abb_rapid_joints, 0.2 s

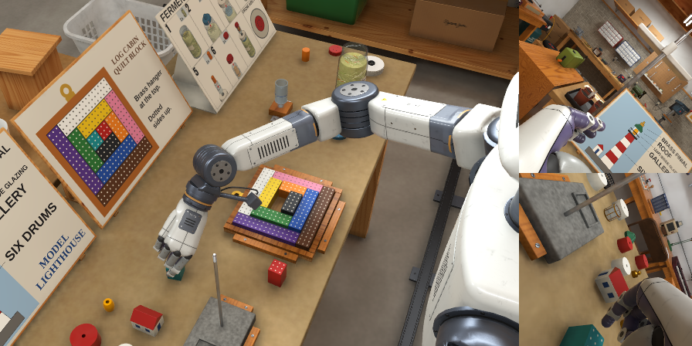R joints 69 24 -79 77 95 -46 -68, 621 21 50, 39 14 -91, -21 97 6, 26, tips 15 19 124, 15 75 126, 6 43 74, -10 40 66, -21 39 60. L joints -5 19 51 124 80 -63 49, 454 421 256, 65 -76 -6, -76 -65 -3, 96, tips 15 12 123, 21 -106 124, 4 -106 125, -13 -107 122, -28 -104 102. Torso joints 660. Base. Camera 197 569 1043, 27 -62 -74, -92 -39 0
T_ROB_R: MoveAbsJ [68.9,24.1,-79.5,77.3,94.6,-45.8,-68.3], vmax, fine, tool0;
T_ROB_R: g_MoveTo 25.5;
T_ROB_R: Set_thumb [15.3,18.5,124.3];
T_ROB_R: Set_index [14.9,74.8,125.8];
T_ROB_R: Set_middle [6.3,43.3,73.9];
T_ROB_R: Set_ring [-9.8,40.0,65.8];
T_ROB_R: Set_little [-21.4,39.3,59.8];
T_ROB_L: MoveAbsJ [-4.9,19.0,51.2,123.6,80.0,-63.0,48.7], vmax, fine, tool0;
T_ROB_L: g_MoveTo 96.0;
T_ROB_L: Set_thumb [15.0,12.0,123.1];
T_ROB_L: Set_index [21.1,-105.6,124.2];
T_ROB_L: Set_middle [4.0,-106.2,125.3];
T_ROB_L: Set_ring [-12.6,-106.9,121.5];
T_ROB_L: Set_little [-28.1,-104.4,102.2];
Set_torso [659.7];
Set_base [0.0,0.0,0.0];

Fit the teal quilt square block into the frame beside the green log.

T_ROB_R: MoveAbsJ [67.7,24.0,-79.4,76.9,94.0,-44.8,-69.3], vmax, fine, tool0;
T_ROB_R: g_MoveTo 19.1;
T_ROB_R: Set_thumb [15.3,22.5,124.3];
T_ROB_R: Set_index [14.9,67.8,125.8];
T_ROB_R: Set_middle [6.3,43.9,73.3];
T_ROB_R: Set_ring [-9.8,40.0,65.4];
T_ROB_R: Set_little [-20.8,38.9,59.2];
